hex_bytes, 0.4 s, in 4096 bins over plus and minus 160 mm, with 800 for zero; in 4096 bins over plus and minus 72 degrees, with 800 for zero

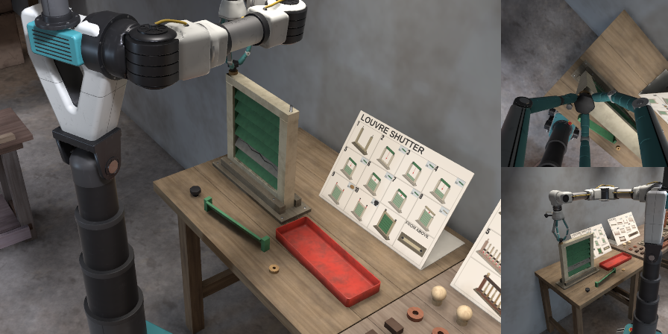R -50 820 1776, 0 100 0, 75 0 -66, 28, tips 0 -20 198, 18 10 199, -18 11 199. Base. Camera 1206, 0 56 83, 100 0 0

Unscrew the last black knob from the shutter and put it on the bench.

7FE8008027FF7F7378EC68007F980F800800800800800800800800800
